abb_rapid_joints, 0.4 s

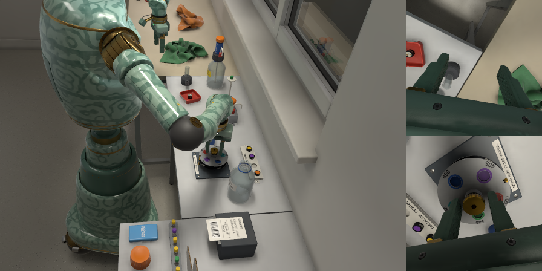R joints 47 71 -71 120 -143 88 146, 342 -333 81, 1 0 -100, -85 52 -1, 38. L joints 106 69 -117 136 -127 91 -139, 320 279 196, 0 1 -100, 0 100 1, 70. Torso joints 386. Camera -139 -1187 1004, 34 67 -66, 92 -38 8
T_ROB_R: MoveAbsJ [47.1,71.0,-71.1,120.0,-142.7,88.2,145.7], vmax, fine, tool0;
T_ROB_R: g_MoveTo 38.2;
T_ROB_L: MoveAbsJ [106.1,68.9,-116.9,136.5,-126.5,90.8,-139.1], vmax, fine, tool0;
T_ROB_L: g_MoveTo 70.1;
Set_torso [386.1];

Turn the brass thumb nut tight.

T_ROB_R: MoveAbsJ [53.9,71.6,-79.0,120.1,-140.8,85.5,101.9], vmax, fine, tool0;
